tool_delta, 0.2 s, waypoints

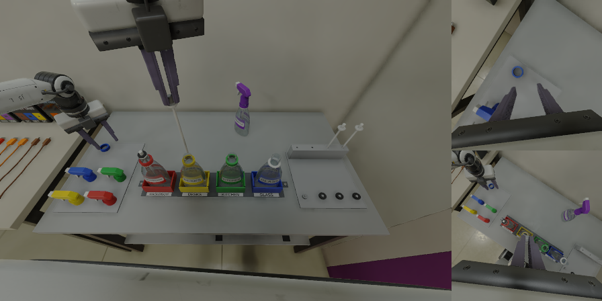R -109 188 283, -11 96 24, 91 0 42, 9. L -478 498 434, -8 99 8, 74 0 67, 56. Base. Head 3 52. Camera 1324, 0 79 62, 100 0 0

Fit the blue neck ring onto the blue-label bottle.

R501498501501500500498 L531482521498502510500 B500500500 E499500
